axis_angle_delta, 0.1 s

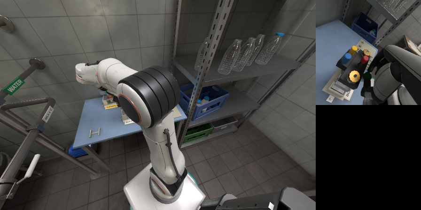R 507 -70 971, 0 0 -100, -38 -92 0, 11, tips 23 42 154, 25 86 157, 9 62 95, -14 59 85, -31 57 77. Base. Camera 4 104 1461, 54 -46 -70, -65 -76 0

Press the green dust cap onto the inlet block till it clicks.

position: 0.0 0.0 -0.6; gripper: 0.0; thumb: 0.0 0.3 -0.1; index: 0.0 -0.3 -0.2; middle: 0.0 0.0 0.0; ring: 0.0 0.0 0.0; little: 0.1 0.0 0.0
base: 0.0 0.0 0.0
